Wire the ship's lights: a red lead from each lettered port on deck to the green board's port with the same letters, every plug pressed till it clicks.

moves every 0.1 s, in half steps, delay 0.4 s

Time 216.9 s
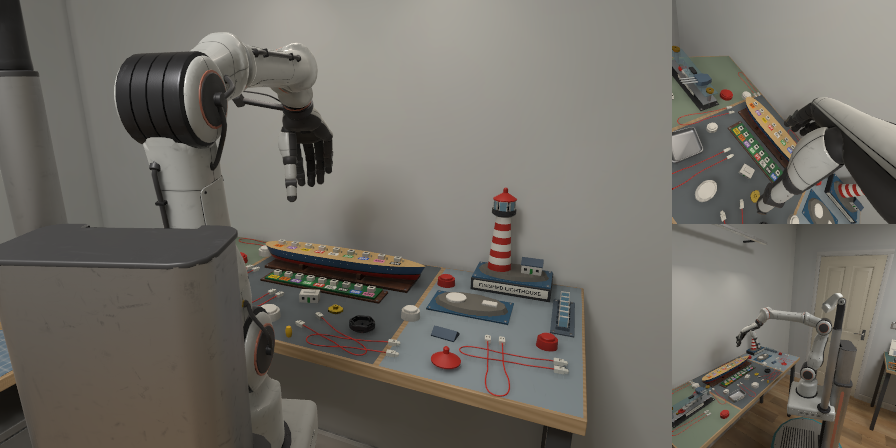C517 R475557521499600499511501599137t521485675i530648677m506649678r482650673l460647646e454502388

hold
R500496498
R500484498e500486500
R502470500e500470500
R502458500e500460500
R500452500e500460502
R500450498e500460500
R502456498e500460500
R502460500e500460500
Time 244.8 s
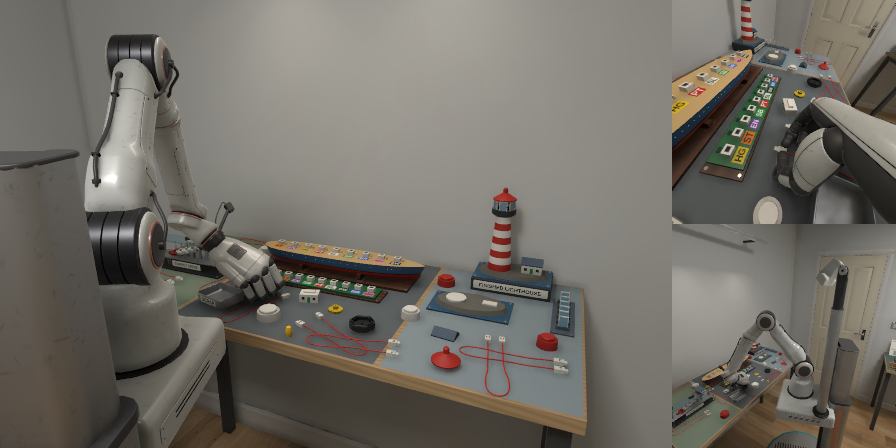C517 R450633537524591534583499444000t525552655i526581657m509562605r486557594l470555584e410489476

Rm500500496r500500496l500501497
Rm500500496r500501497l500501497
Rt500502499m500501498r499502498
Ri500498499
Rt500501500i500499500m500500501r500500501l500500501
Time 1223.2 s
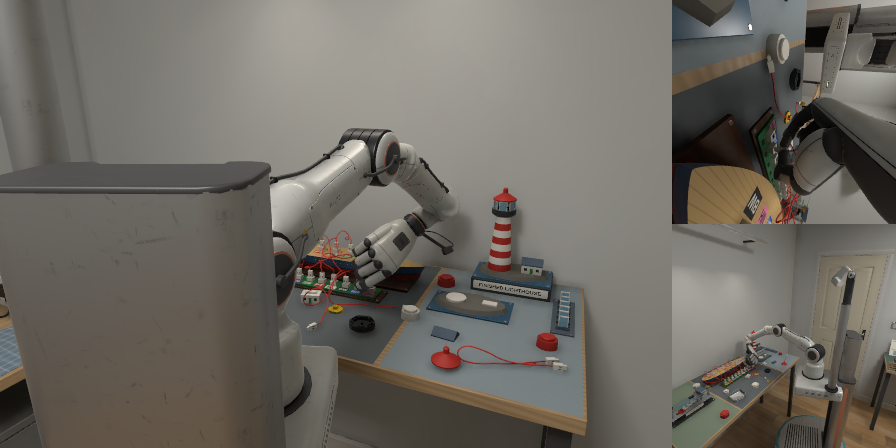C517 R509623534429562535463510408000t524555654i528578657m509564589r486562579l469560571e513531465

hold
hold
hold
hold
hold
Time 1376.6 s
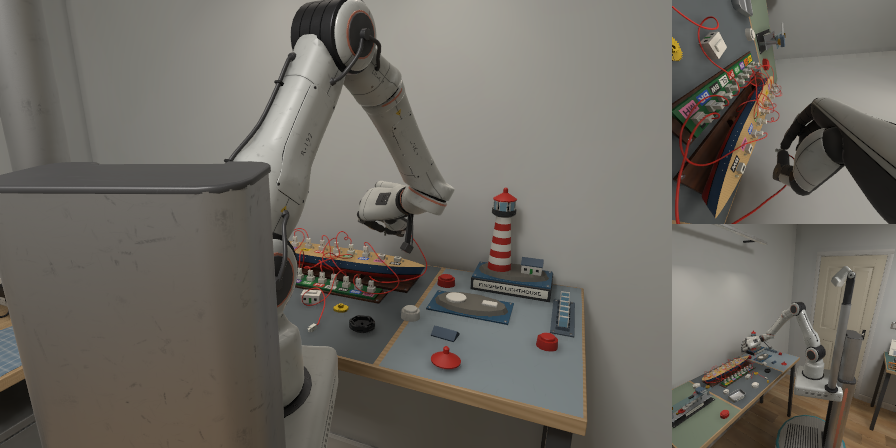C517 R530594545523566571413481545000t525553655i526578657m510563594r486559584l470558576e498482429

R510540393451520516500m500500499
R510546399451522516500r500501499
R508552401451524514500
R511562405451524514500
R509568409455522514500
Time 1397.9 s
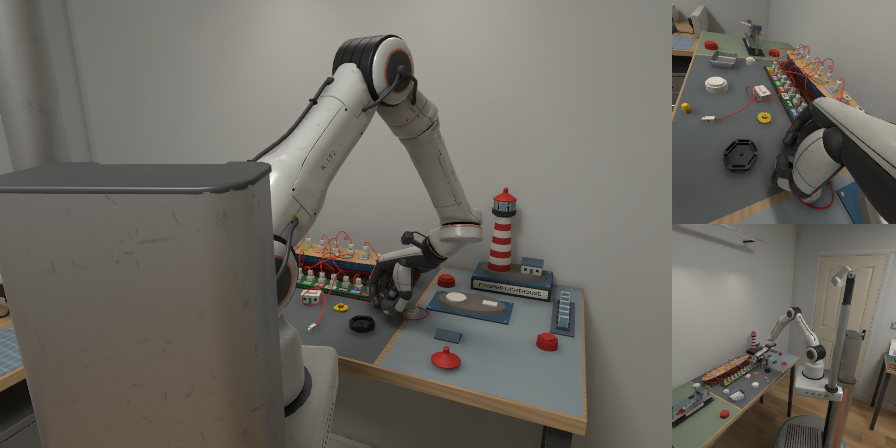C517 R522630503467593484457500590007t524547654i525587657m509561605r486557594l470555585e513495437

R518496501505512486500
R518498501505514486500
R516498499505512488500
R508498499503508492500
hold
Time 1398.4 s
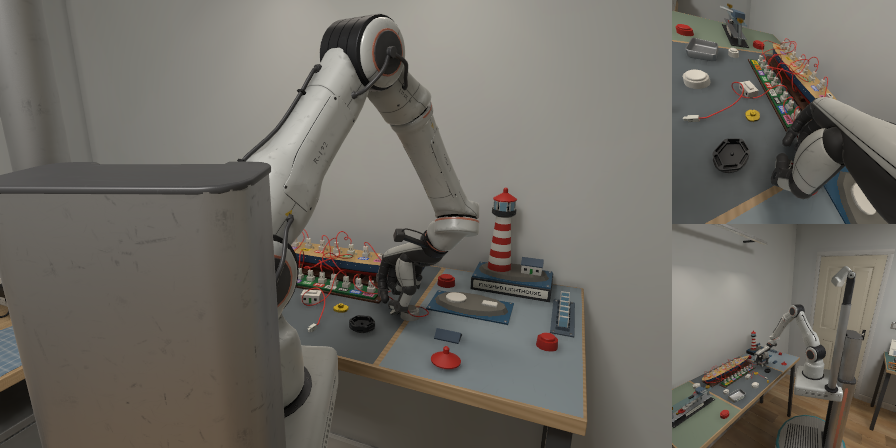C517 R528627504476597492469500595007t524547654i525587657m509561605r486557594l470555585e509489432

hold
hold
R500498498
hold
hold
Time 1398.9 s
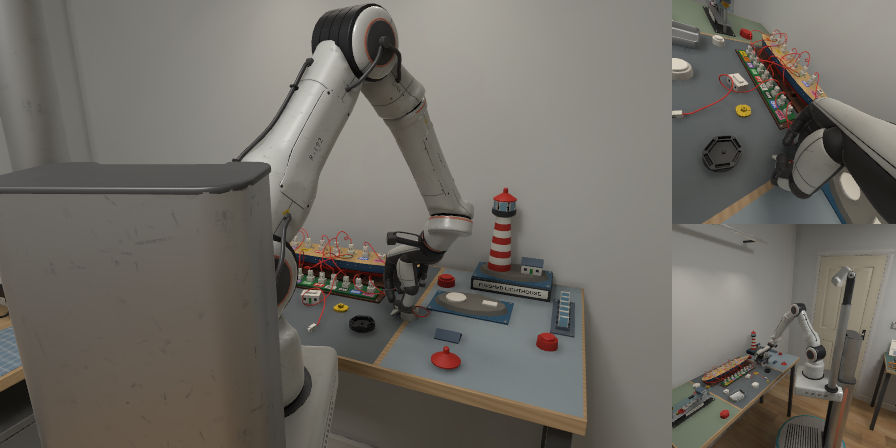C517 R531628504483598496476500597007t524547654i525587657m509561605r486557594l470555585e506486430

hold
hold
R498480500
R504458500
R534442493
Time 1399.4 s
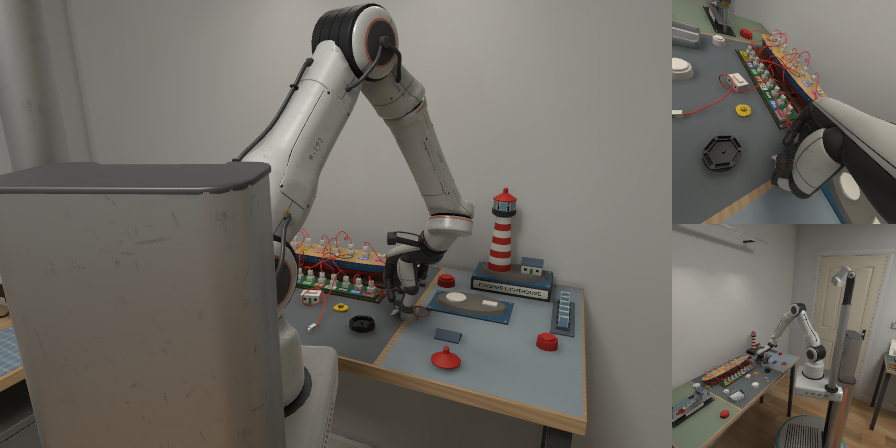C517 R531628504483598496476500597007t524547654i525587657m509561605r486557594l470555585e506486430

R563438489
R577442488
R571454490
R546472492
hold
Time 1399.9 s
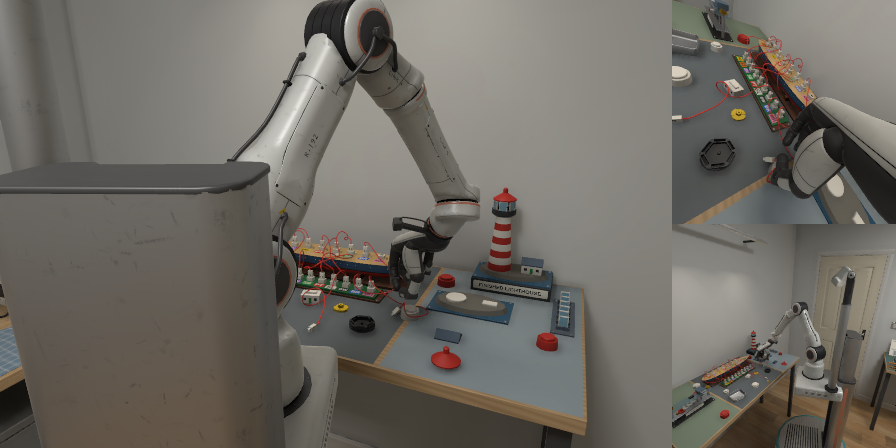C517 R536618503484599496476500597007t525547654i525587657m509561605r486557594l470555585e504483427

hold
hold
hold
hold
hold
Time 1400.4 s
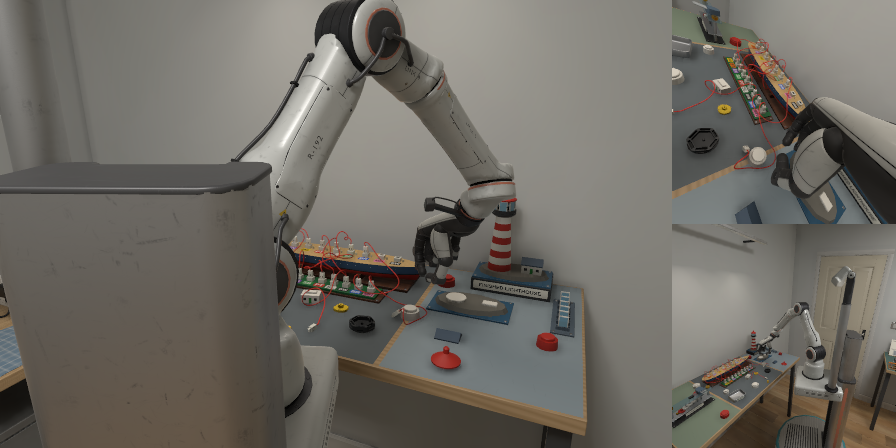C517 R548610502483598496476500597007t525547654i525587657m509561605r486557594l470555585e507484424

hold
hold
hold
R496482498504502498500
R490466497510504495500
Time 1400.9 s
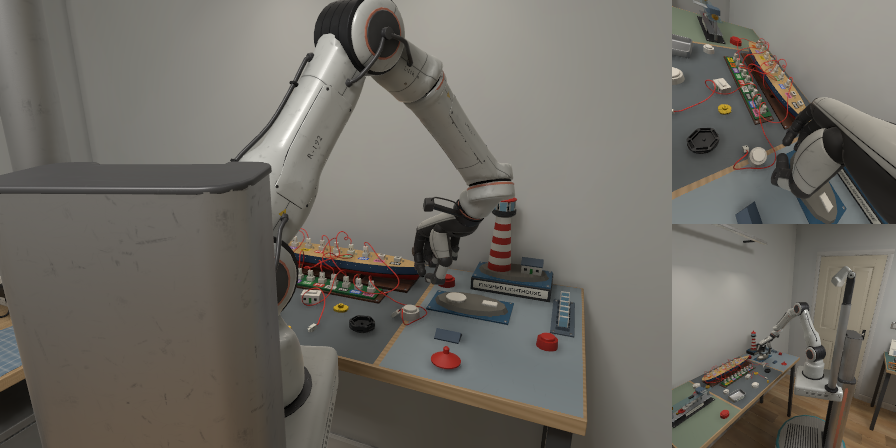C517 R548610502483598496476500597007t525547654i525587657m509561605r486557594l470555585e507484424

R481464493520514494500
R473474490528522496500
R467490489530528494500
R465504489525532490500
R463518491517532485500
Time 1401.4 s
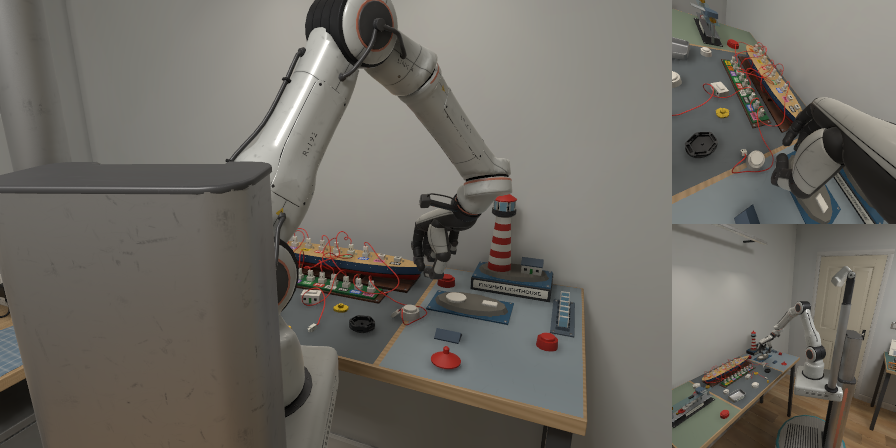C517 R547606502485599502479495598007t524547654i525587657m509561605r486557594l470555585e505481421

R461528493509530483500
R461540495499524482500
R464550497491518483500
R468558498485512489500
R472564498483508493500
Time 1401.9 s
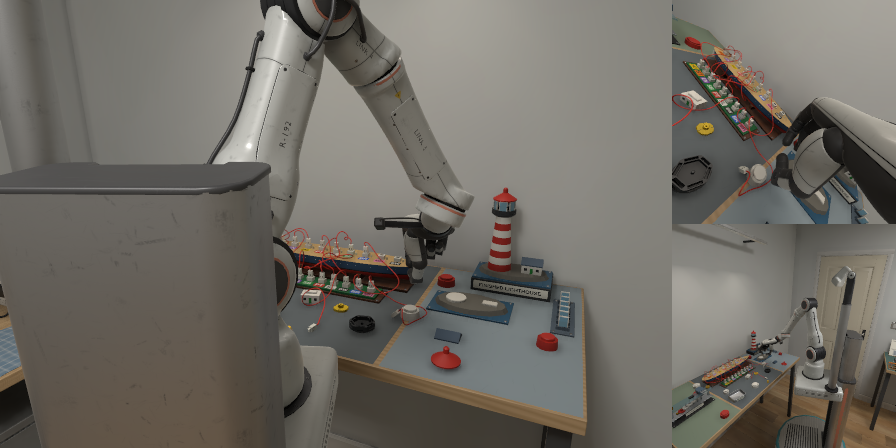C517 R539606501500597525504475597007t524547654i525587657m509561605r486557594l470555585e492473412

R482554501488504497500
R492540501492500501500
R498522500
R498508500
R498500500500500500500
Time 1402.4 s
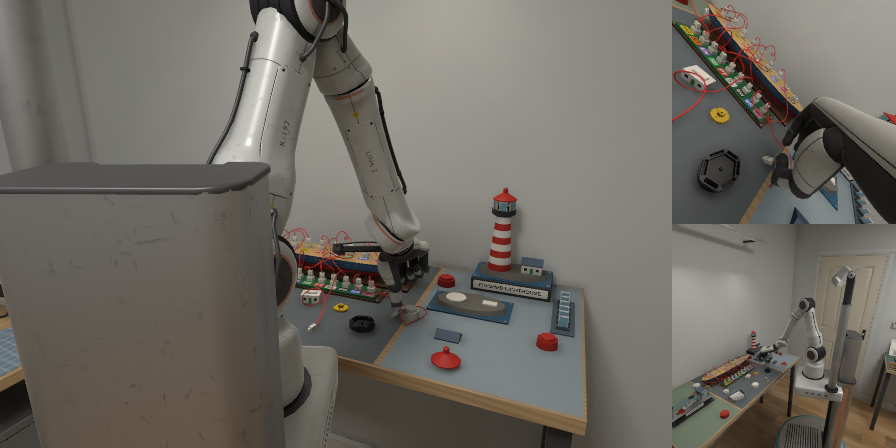C517 R531621499513598513516485598007t525547654i525587657m509561605r486557594l470555585e488474416

hold
hold
hold
hold
R502508496
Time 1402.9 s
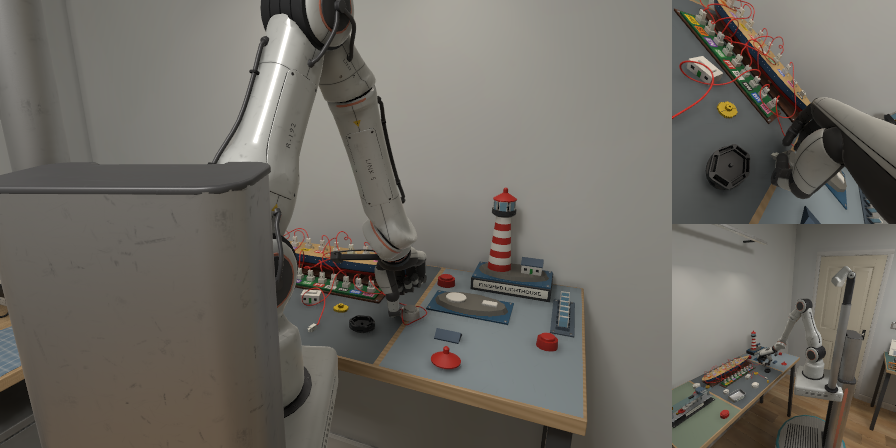C517 R530626499513599510516488598007t525547654i525587657m509561605r486557594l470555585e490476421

R504518494500502498500
R504522494
R504520494500500498500
R506514496
R504508496
R502504498
R500500498
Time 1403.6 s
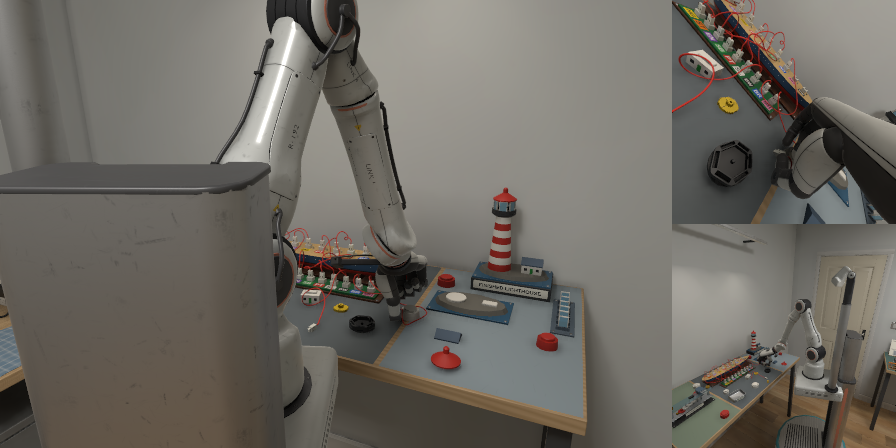C517 R531629499513599510517488598007t525547654i525587657m509561605r486557594l470555585e492477423

hold
hold
Rt500502501i501497500
Rt500505501i501494500
Rt500504500
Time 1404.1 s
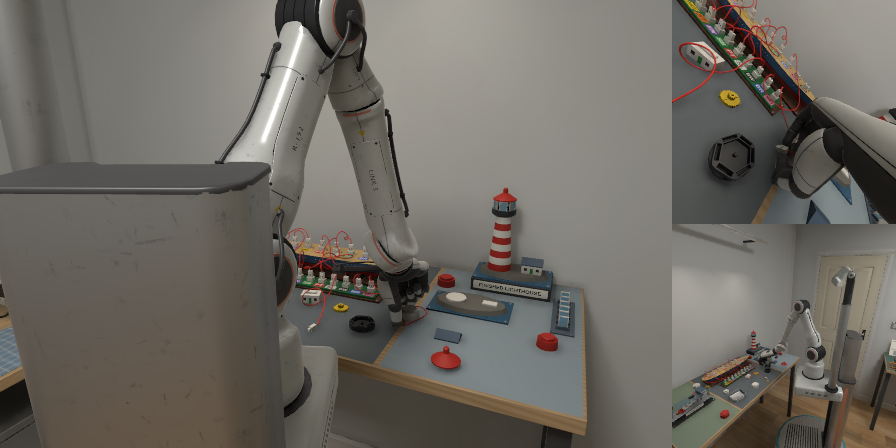C517 R532632498514599510516488598007t525547654i525587657m509561605r486557594l470555585e494478424

Rt500504500i500494500
Rt500500499i500498499
Rt500502498i500497497m500500498r500500498l500500498
Rt501504497i501495496m500500495r500500496l501500496
Rt501505497r500500496
Rt501506498m500500495r500500496l501501496
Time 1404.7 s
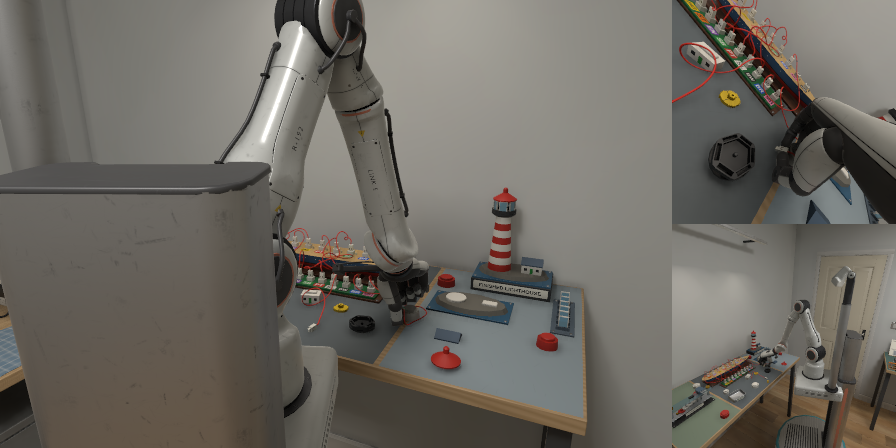C517 R532632498514599510516488598000t524550655i526582658m509561605r486557594l470555585e494478424

Rm500500496r500500496l501501496
Rm500500496r500501496
Ri501495499m500500496r500501496l500501497
Rm500500496r500501496l500501497
Rt501507497i501493497m500500496l500501497
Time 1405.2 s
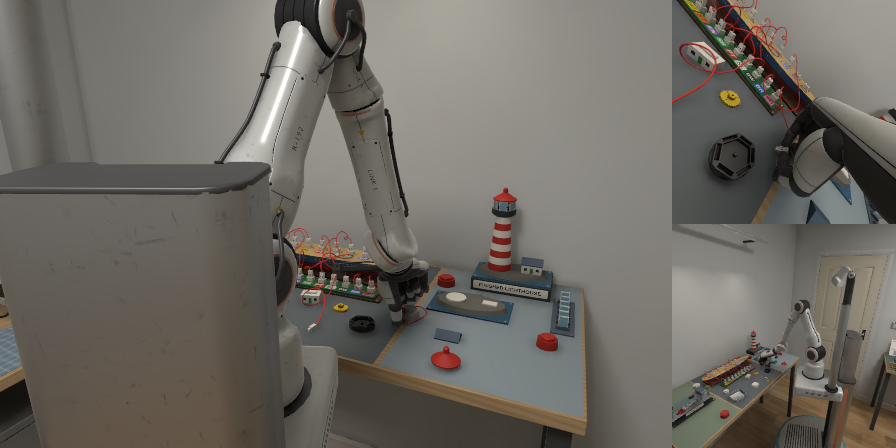C517 R532632498514599510516488598000t524551654i526580656m509562600r486557589l470556580e494478424

R498492500t502515493i502486492m500502498r499502498l500501499
R498484500t504524487i504478486m500502499l500501499
R501472492504502498500t505524487m500501498r499502498l500501499
R509460483508502493500t505525487i505478487r500502498
R518440479509496485500m500500498r500502498l500501499
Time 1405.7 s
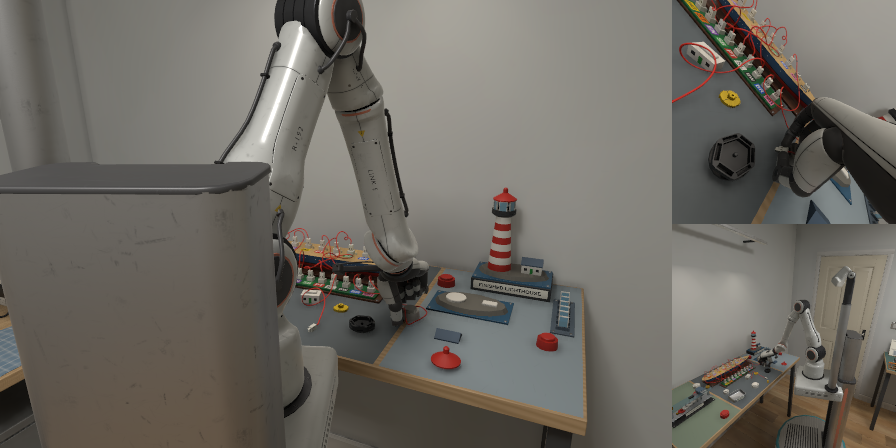C517 R532632498514599510516488598000t524551654i526580656m509562593r486558583l470558575e494478424

R531426480510488479500
R546424494512474471500t506525486m500501499l500500499
R555430514511462463500
R551446538509454461500
R538462555507448461500
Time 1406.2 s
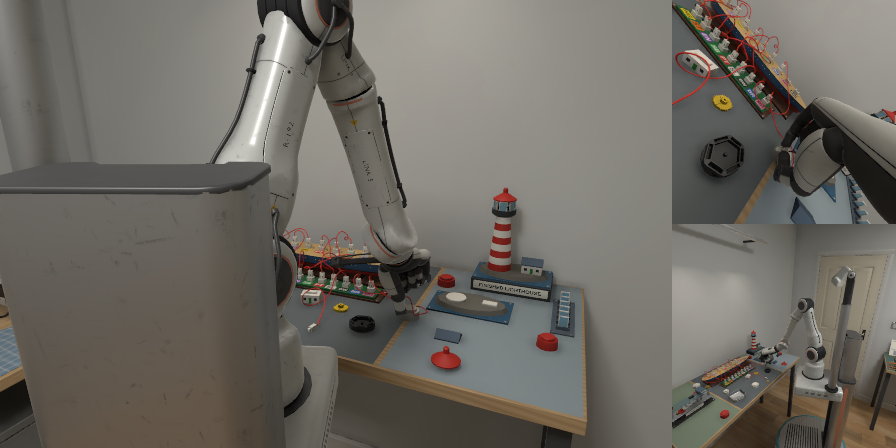C517 R534622496520597515515482597000t523553654i526579656m509563590r486561580l469559573e489474416

R523476562507448465500
R513480565507448467500
R505486562506452471500
R496492552504460478500
R494496531503476488500
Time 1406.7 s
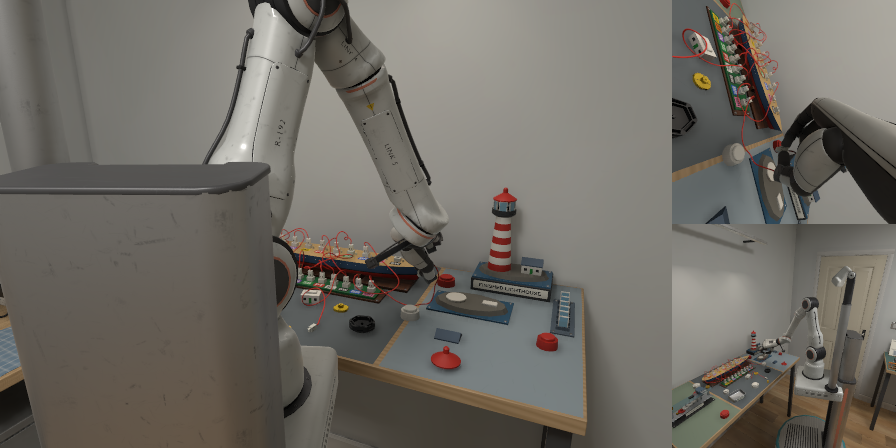C517 R548604503541584536471475592000t523553654i526579656m509564589r486561580l468559572e489473411

hold
hold
R500498498502500502500t506521488i504481489m500500499r500501499
Rt505517491i503485492m500501497r500501497l500501498
Rt504513494i502489495
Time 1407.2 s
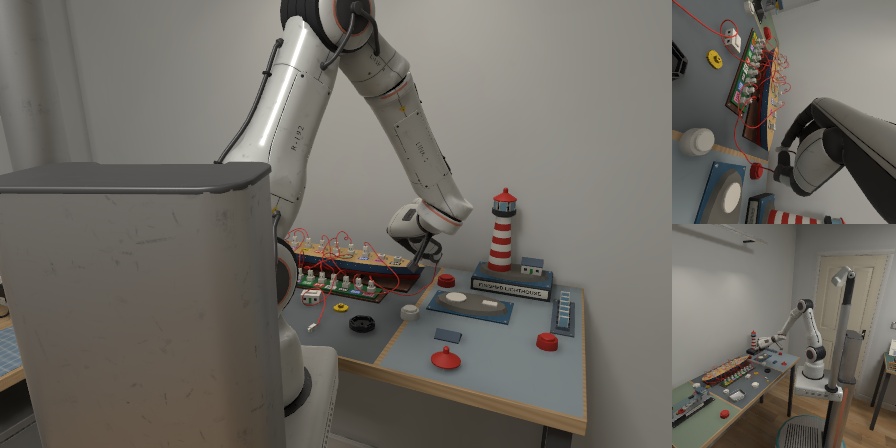C517 R549601519542573555434483573000t523553654i526579656m509564589r486561580l468559572e497477418

Rt504511495i502490496m500500499r499500499
Rm500499501l501500501
hold
hold
Rm500500502r500500501l501499501
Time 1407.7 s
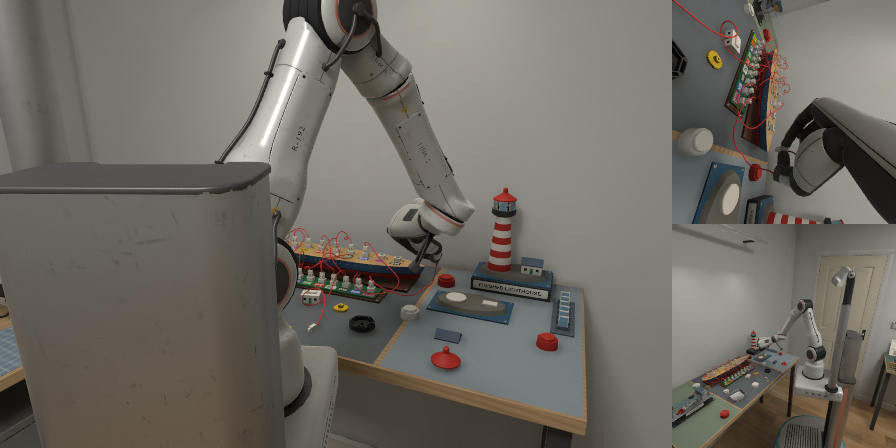C517 R549601519541572556433482572000t524552654i526579656m509565586r486562578l468560571e498477418

hold
hold
R496484504502498498500
R491468511504496494500
R482460529505492492500
R472464548507486491500
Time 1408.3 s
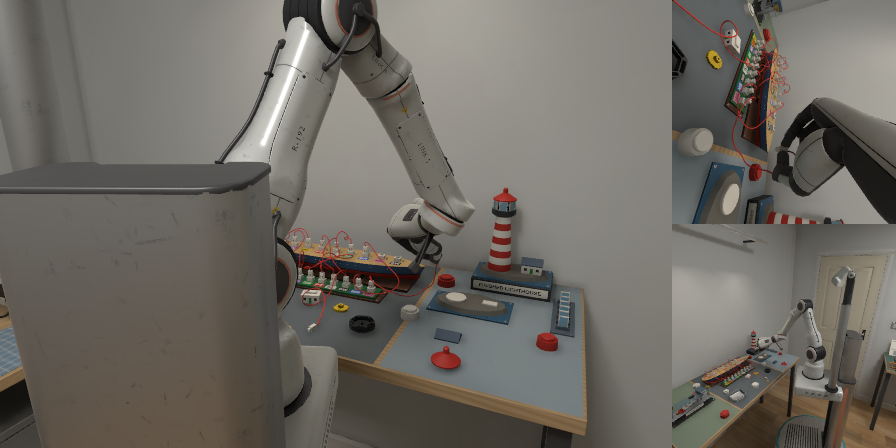C517 R549601519541572556433482572000t525552654i526580657m509564589r485561579l468559572e498477418

R463476567509480489500
R458490579509476489500t503514493i502487493
R456506584510474493500t503517491i503485491
R458520583510474493500t503519490i503483490
R460536579508476495500t504522488i503480488
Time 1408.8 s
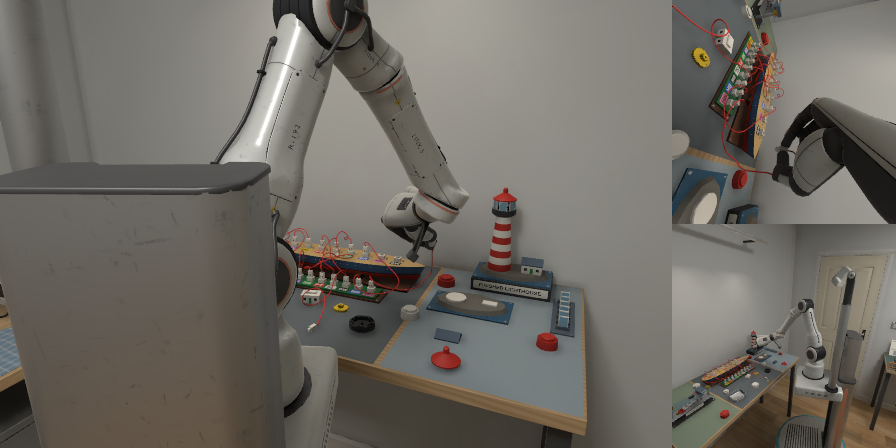C517 R546593526541568561428483567000t525552654i526580657m509564589r485561579l468559572e494476418

R464546573506478498500t505524487i502478487
R470552558504482498500t505525486i502477486
R477552544502488500500
R486542523500494502500t506525486
R493534509500496502500
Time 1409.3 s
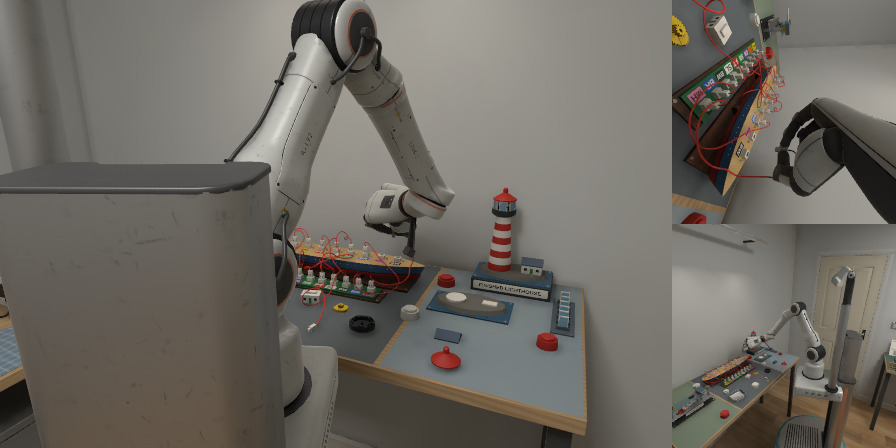C517 R534596549531561574414485548000t524553654i528579656m509564589r485561579l468559572e500484432

R498518502
hold
hold
hold
Rt506522488i503481489m500500499r500500499
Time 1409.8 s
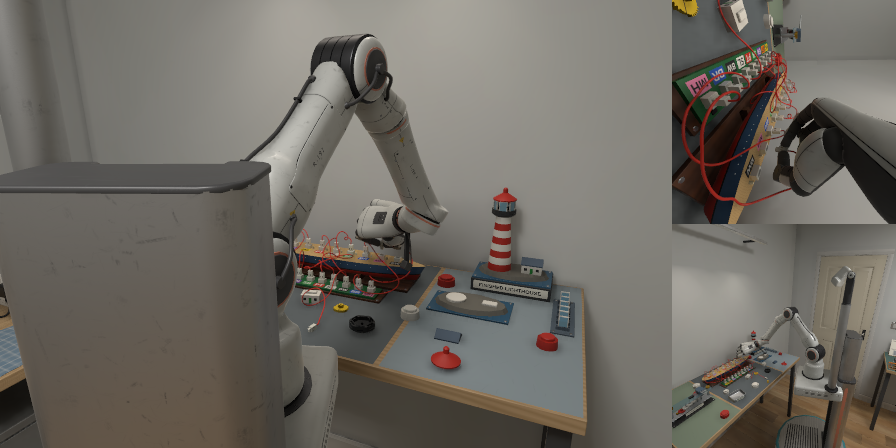C517 R529609560523560577409485539000t524553654i527579656m509564589r485561579l468559572e505495444

Rt505518491i502485492m500501497r500501498l500501498
Rt505513493i502489495
R500498496t503512494i501491496m500500499l501500500
Rt503512494i500490495m500499501
Ri501490495m500499502r500500501
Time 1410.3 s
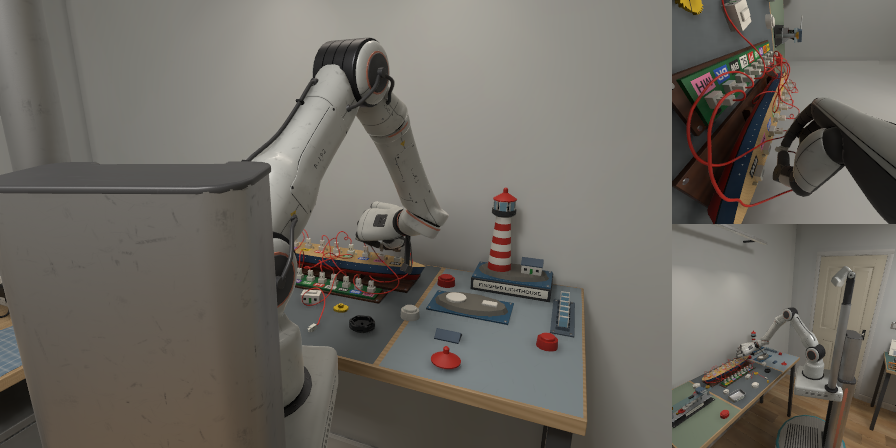C517 R529610561523560577409485539000t525552654i526579656m509564588r485561579l468559572e505495445

hold
hold
R500502500500494498500
R500506500500488496500
R502508498500488498500t503513494i502489495m500500501r500499500l501500501
R500506496500490498500t503516492i503486493
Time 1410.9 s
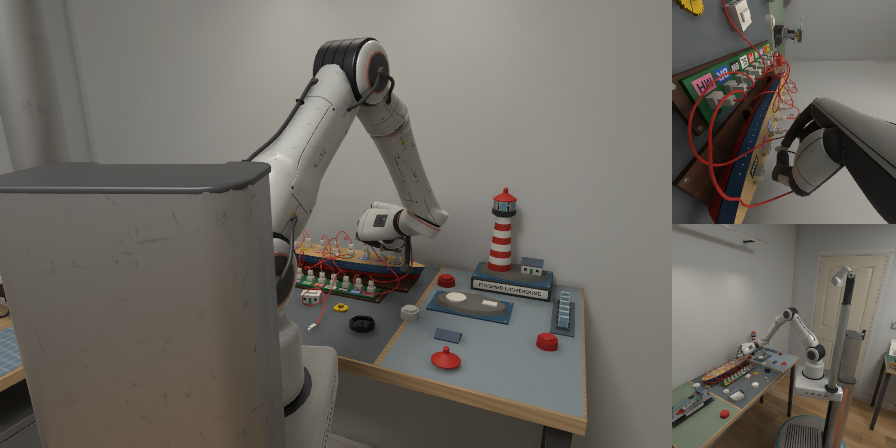C517 R529610560523560577409485539000t525552654i526579656m509564588r486562579l468560571e505495445

R498506500t503517491i503485492
hold
R498504498t502518491i503482490
R500502494
R500502496t502518491
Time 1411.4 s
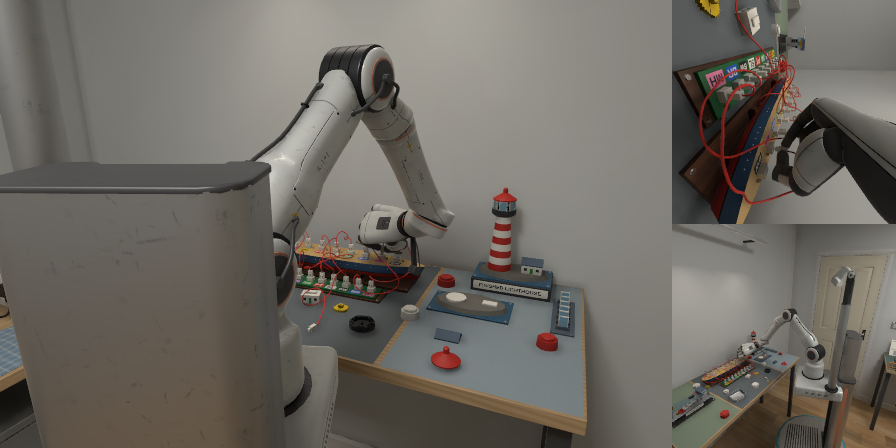C517 R529611560518560578406487531000t526552654i526579657m509564589r486561579l469560572e507498446

R498502500t503521489i504480488
Rt504523488i505478487
R500502500t505525486i505476485
hold
hold
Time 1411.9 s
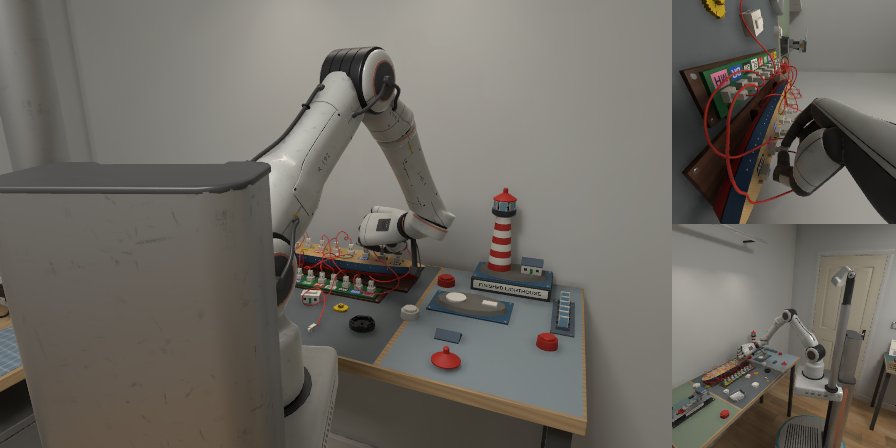C517 R529612560517560578406487531000t524553654i526579656m509564589r486561579l469560572e508498446

R500502498
hold
hold
R500504498
hold
